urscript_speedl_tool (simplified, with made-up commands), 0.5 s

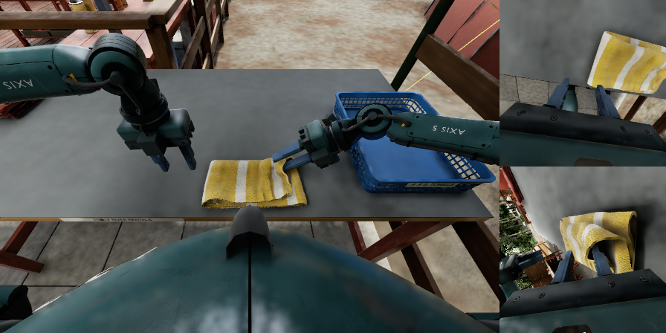R 80 392 321, -80 60 0, 60 80 1, 35. L -152 338 270, 9 100 0, 100 -9 0, 49. Base. Head 0 52. Camera 1242, 0 79 62, 100 0 0

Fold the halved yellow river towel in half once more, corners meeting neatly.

right: speedl(in_tool([-0.031, 0.000, -0.001, 0.03, 0.00, 0.00]), a=5)
right: rq_move(175)
left: speedl(in_tool([0.000, 0.000, 0.000, 0.00, 0.00, 0.00]), a=5)
left: rq_move(141)
set_base([0.000, 0.000, 0.000])
set_head([0.00, 0.00])
